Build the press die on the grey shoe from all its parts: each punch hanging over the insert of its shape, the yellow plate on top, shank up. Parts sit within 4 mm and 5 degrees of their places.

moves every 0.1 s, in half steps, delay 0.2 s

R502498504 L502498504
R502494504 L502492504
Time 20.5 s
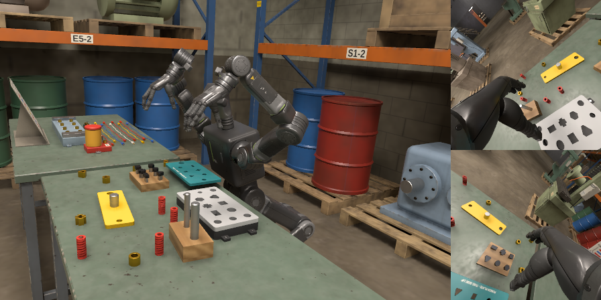C516 R439559629500600500411500454096t515488623i521606624m504606625r487607622l472604602e442542711 L488559546500600500589500546096t515512623i521394624m504394625r487393622l472396602e566561573

R505484504e503492496 L505482504e505486502
R506470506498500501500e503480496 L506470506498500501500e510472506
R508458507e506468499 L506458508e513458507
R506454506e508462498 L506452506e511450508
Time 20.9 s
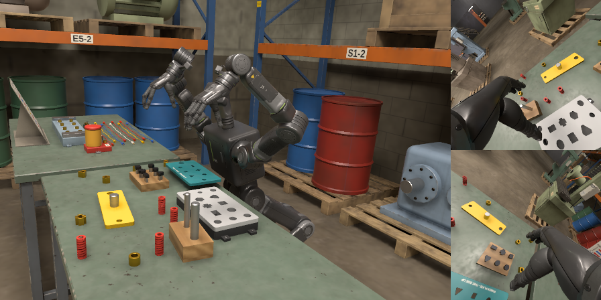C516 R439556629500600500411500455096t515488623i521606624m504606625r487607622l472604602e442542711 L489556546500600500589500546096t515512623i521394624m504394625r487393622l472396602e566560573

R502446504501500502500e513458495 L502444504e507442510
R499446503e513456495 L499444503e506440511
R499448503e512456498 L499448503e507444510
R499454503e512456501 L501454502499500503500e511448508
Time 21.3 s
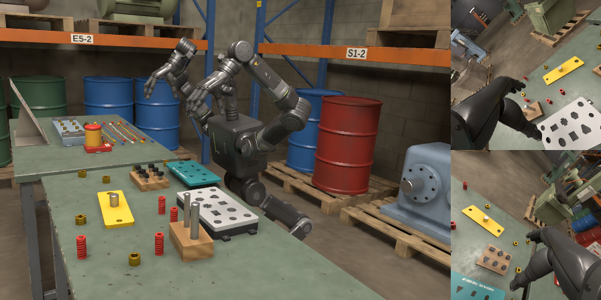C516 R440544630499600500411499455096t515488623i521606624m504606625r487607622l472604602e444531710 L490544547500600500589500545096t515512623i521394624m504394625r487393622l472396602e568546576

R499456503e510458502 L499456503e510450506
R499456503e509460500 L499456503500500500500e506450506
R499454503e511458499 L499454503e503450505
R499456503e511458499 L499454503e503450505
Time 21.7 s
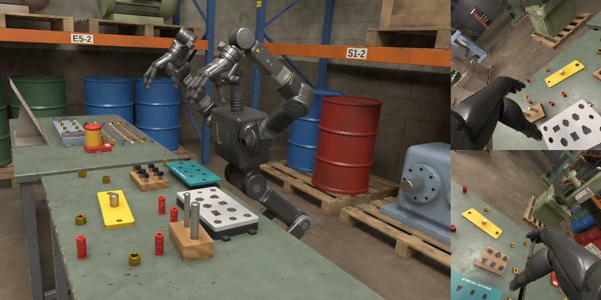C516 R440536630499600500411499454096t515488623i521606624m504606625r487607622l472604602e446524711 L490536547499600500589501545096t515512623i521394624m504394625r487393622l472396602e569537577

R499456503e511458499 L499454503e503450505
R499458503e509460500 L498458501e505454504
R498460501e506462499 L498460501e504456503
R498460501e506460499 L496458502e504456503
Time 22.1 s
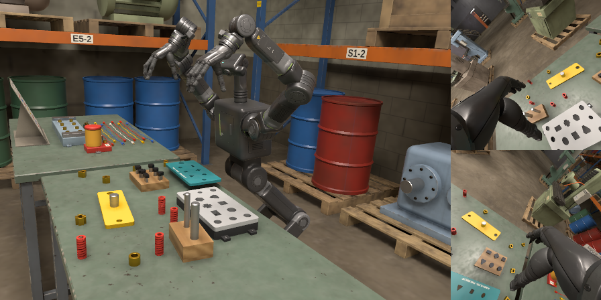C516 R440526630499600500411499455096t515488623i521606624m504606625r487607622l472604602e449513711 L490526547500600500589501545096t515512623i521394624m504394625r487393622l472396602e570523579

R498458501e508458498 L496456502e502452504
R496456502499500498500e508458498 L496456502e501452502
R496456502e507460496 L498456501e501454502
R496458502e507462496 L498456501e498456501
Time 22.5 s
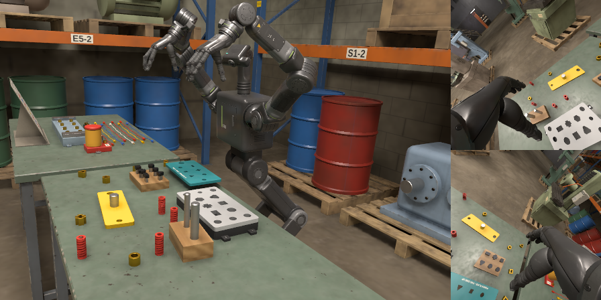C516 R440518629499600500411499455096t515488623i521606624m504606625r487607622l472604602e450507711 L489518547500600500589501545096t515512623i521394624m504394625r487393622l472396602e570516580

R496462502e504464495 L498460501499500498500e498458501
R496466502e501464497 L496466502e502462499
R498474501e497466499 L496474502e506466494
R499486503e497480499 L497486504e504482495
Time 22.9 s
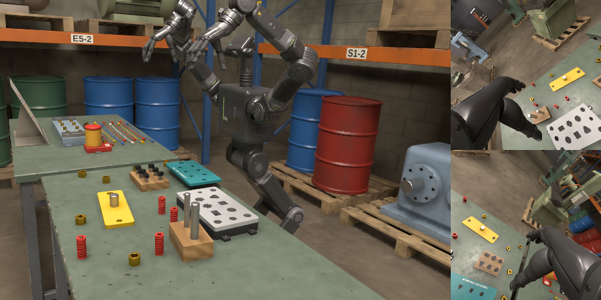C516 R439509629500600500411500455096t515488623i521606624m504606625r487607622l472604602e450497711 L489509546500600499589500545096t515512623i521394624m504394625r487393622l472396602e570504580

R497496504 L499494503
L499498503502500499500
hold
hold
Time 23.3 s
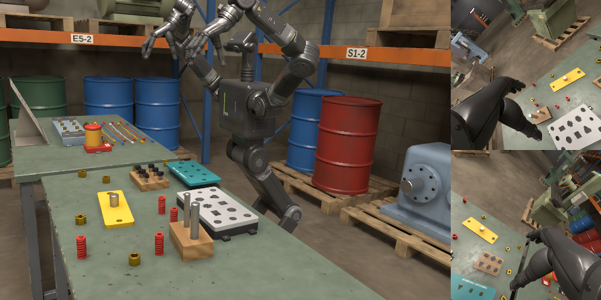C516 R439508629500600500411500455096t515488623i521606624m504606625r487607622l472604602e449495711 L489508546500600500589500545096t515512623i521394624m504394625r487393622l472396602e571502580

hold
L501498502
L506502499
L517512493500498500500
L529524487500496500500e528520494
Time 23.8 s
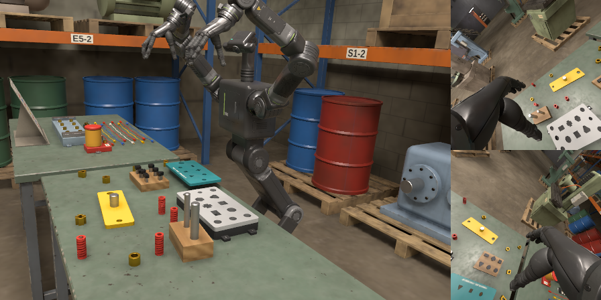C516 R439508629500600500411500455096t515488623i521606624m504606625r487607622l472604602e450495711 L489508546501600500589499545096t515512623i521394624m504394625r487393622l472396602e570501580

L538536482502496499500e537526494
L544550481504498498500e544536490
L547564482505498497500e549550485
R499498503 L544580488506502499500e548562483
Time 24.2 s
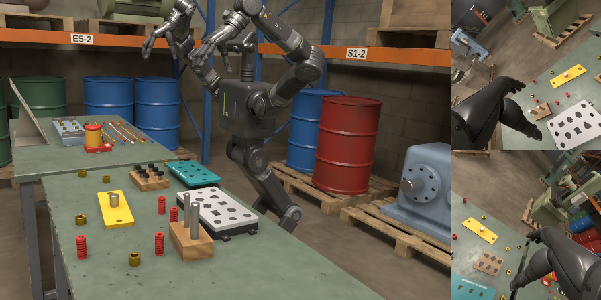C516 R439507629500600500411500454096t515488623i521606624m504606625r487607622l472604602e450494711 L496516542501600501588498548096t515512623i521394624m504394625r487393622l472396602e578508578

L534594495508506498500e545572483
L521606509508510498500e539580479
L504610525508516498500e528586476
L484612542508522498500e514590475
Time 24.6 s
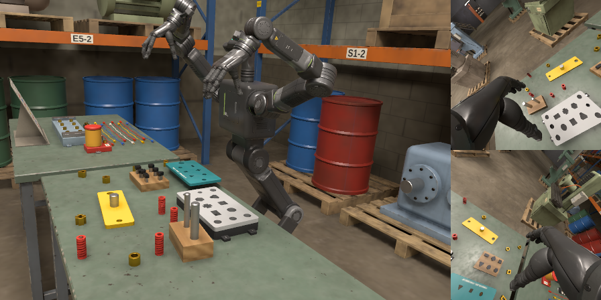C516 R439507629500600500411500455096t515488623i521606624m504606625r487607622l472604602e450495711 L504533540502600506589495545096t515512623i521394624m504394625r487393622l472396602e586518575

L467610561509528500500e499592473
L453602577507534501500e485592472
L442588595504540503500e470586469
L437572606500542504500
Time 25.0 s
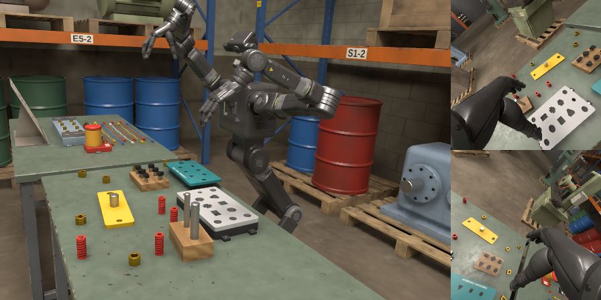C516 R439507629500600500411500455096t515488623i521606624m504606625r487607622l472604602e450495711 L499559552504599512596493525096t515512623i521394624m504394625r487393622l472396602e588542568

L437556615498544505500e450564475
L443544619496544505500e444554476
L450532618492544506500e444540480
L462522607492538506500e449528484
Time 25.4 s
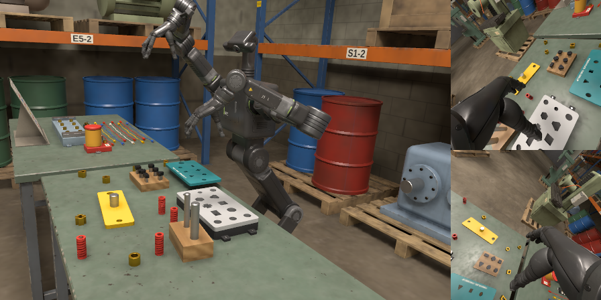C516 R439507629500600500411500455096t515488623i521606624m504606625r487607622l472604602e449494712 L486573576504599509600496493096t515512623i521394624m504394625r487393622l472396602e577556563

L471516595492534506500e453516489
L480510581494530506500e461506491
L488506563496524505500
L494504544496516505500
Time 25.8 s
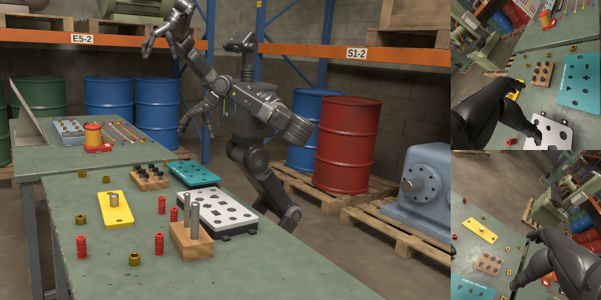C516 R439507629500600500411500455096t515488623i521606624m504606625r487607622l472604602e450494711 L480577594502600503596499470096t515512623i521394624m504394625r487393622l472396602e568561560

L497502524496508502500
hold
hold
hold
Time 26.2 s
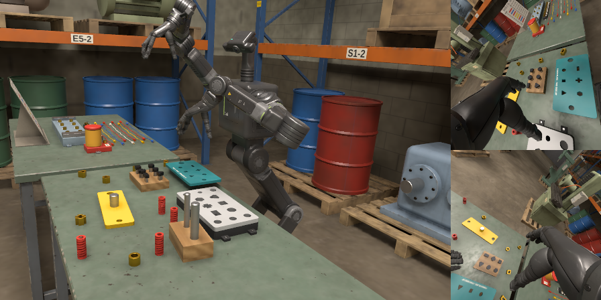C516 R439507629500600500411500455096t515488623i521606624m504606625r487607622l472604602e450494711 L478578601500600500592500461096t515512623i521394624m504394625r487393622l472396602e562562560

hold
L500496504
hold
L500496504
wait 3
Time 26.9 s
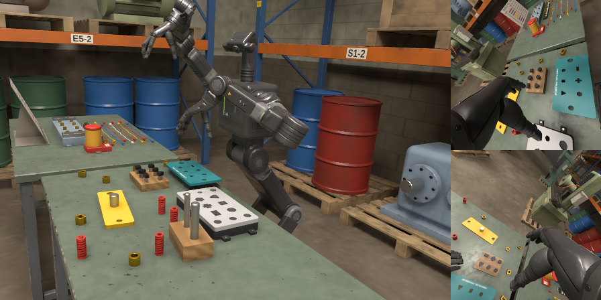C516 R439507629500600500411500455096t515488623i521606624m504606625r487607622l472604602e450494711 L478578601500600500592500461096t515512623i521394624m504394625r487393622l472396602e562562559

B500503500
B502510501
B503519502
B505528503
B506535503
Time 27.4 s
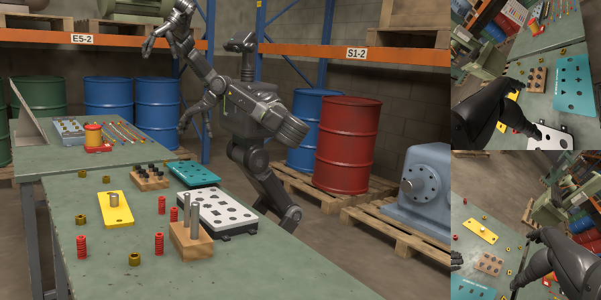C516 R439507628500600499411500454096t515488623i521606624m504606625r487607622l472604602e450494709 L479577600500600499592499461096t515512623i521394624m504394625r487393622l472396602e563562558

B507543504
B507548504
B508553505
B509556505
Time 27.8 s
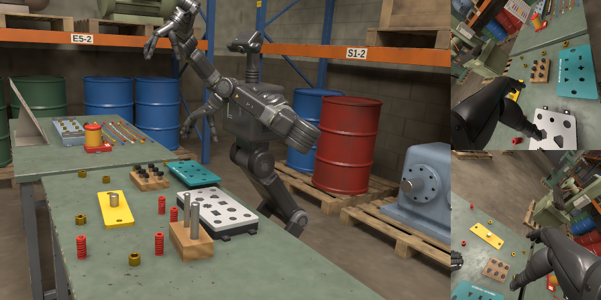C516 R445507610500600500412500453096t515488623i521606624m504606625r487607622l472604602e455494694 L485578583500600500593500462096t515512623i521394624m504394625r487393622l472396602e569562544

B509556505
B509556505
B509555506
B508552505
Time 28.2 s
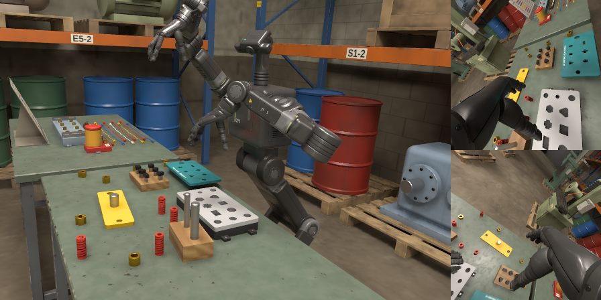C516 R456507582500600500412500452096t515488623i521606624m504606625r487607622l472604602e464494664 L496578555500600500593500464096t515512623i521394624m504394625r487393622l472396602e581562516

B507547504
B507541504
B506534503
B504527502
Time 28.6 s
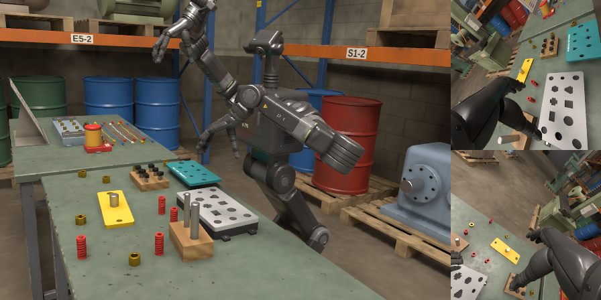C516 R464508560500600500413500451096t515488623i521606624m504606625r487607622l472604602e471494644 L505578534500600500594500465096t515512623i521394624m504394625r487393622l472396602e590562497

B503518502
B502510501
hold
hold
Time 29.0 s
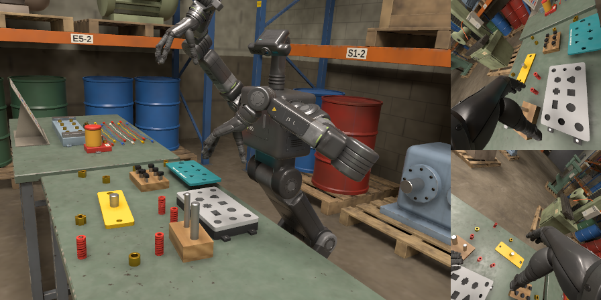C516 R467507552500600500413500450096t515488623i521606624m504606625r487607622l472604602e473495636 L508578526500600500594500466096t515512623i521394624m504394625r487393622l472396602e593562489

hold
hold
hold
R502498499
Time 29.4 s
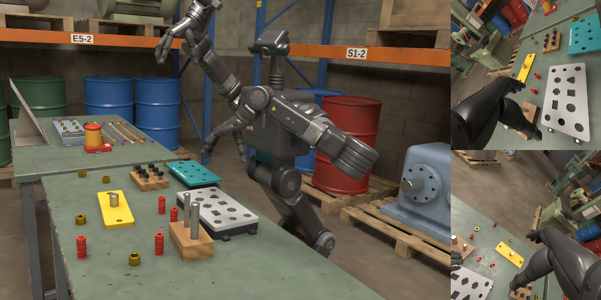C516 R466507553500600499413500450096t515488623i521606624m504606625r487607622l472604602e474494635 L508578527500600500594500466096t515512623i521394624m504394625r487393622l472396602e593562489

L499498503i499500500m500508500r500503501
Li497500500m500530494r500525500l501510505
Li495500500m501553474r501555484l504540505
Li495500500m502551453r502559458l507562483
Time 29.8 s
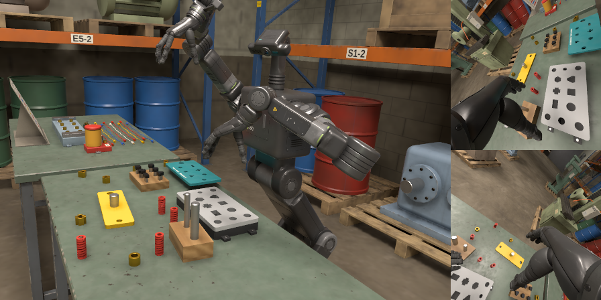C516 R467507552500600500413500450096t515488623i521606624m504606625r487607622l472604602e474494635 L508578527500600500594500466096t515512623i520394624m504405625r487400623l472398603e593562489

Lm502530457r502538446l506552457
Lr502513462l503524456
Ll500502475
Lr500500496l500499491
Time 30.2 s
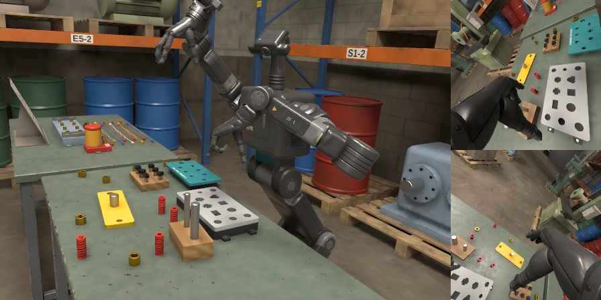C516 R467507552500600500413500450096t515488623i521606624m504606625r487607622l472604602e474494635 L508578527500600500594500466072t515512623i515395624m506456578r489460575l479462577e594562489

Lm500500499l500500496
hold
hold
L474510480500496500500t500497501i500508502
L445522457500492500500t500492502i500514502
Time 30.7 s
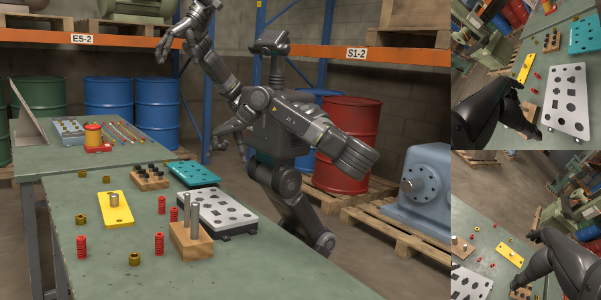C516 R467507552500600500413500450096t515488623i521606624m504606625r487607622l472604602e474494635 L508578527500600500594500466072t515512623i515395624m506456574r490460566l478461560e593562489

L423534437500490500500t500489501i500516501
L412538425500488500500t500488501i500512500
L406542418498486501500t500490500i500510500
L406540418498486501500t500490500i500505500
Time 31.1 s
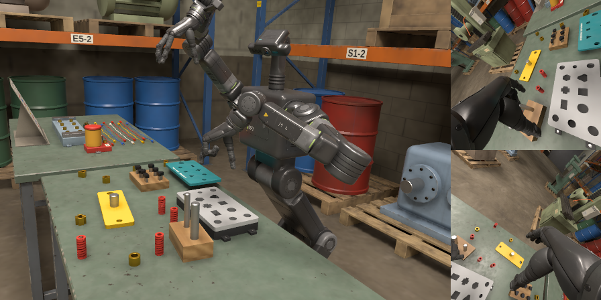C516 R467507552500600500413500450096t515488623i521606624m504606625r487607622l472604602e474494635 L496583516500600500596500471055t515503625i515410626m506456574r490460566l478461560e584568488

L406540418498486501500t500490500i500505500
L406540418498486501500t500490500i500505500
L406542418496486502500t500498500i500505500
L407544420496486502500t501484498i502520497m500500498r500500498l501499498
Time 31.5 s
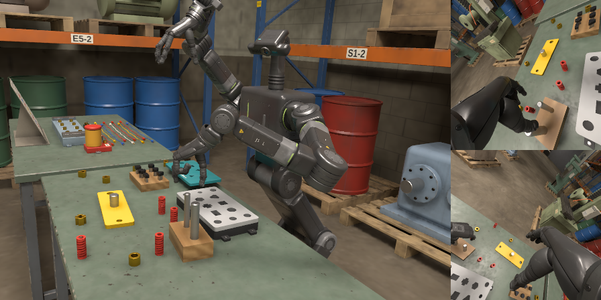C516 R466507552500600500413500450096t515488623i521606624m504606625r487607622l472604602e474494635 L476592499501600501598499480038t515491625i515418626m506456574r490460566l478461560e568573490

L414556424498486501500t500499500i500501500m500501500r501500500l501500500e424506520
L423566432498488501500t500499500i500499500
L440574448496490502500i499490501m500500501r500500501
L455578463497492504500
